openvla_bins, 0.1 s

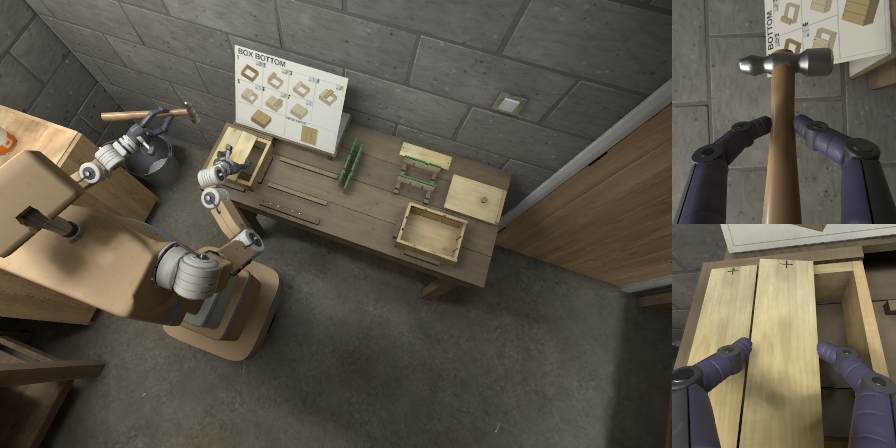R -377 -260 1468, 15 -45 88, 92 38 4, 54, tips 0 -35 146, 0 35 146. L -573 -374 1299, 71 -67 21, 1 31 95, 15, tips 0 15 145, 0 -17 146. Base. Camera 1385, -1 -31 -95

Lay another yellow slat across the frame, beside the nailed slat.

128 127 129 128 128 128 79 128 128 128 128 128 128 128 128 128 128 128 128 1 128 128 128 128 128 128 128 128 128
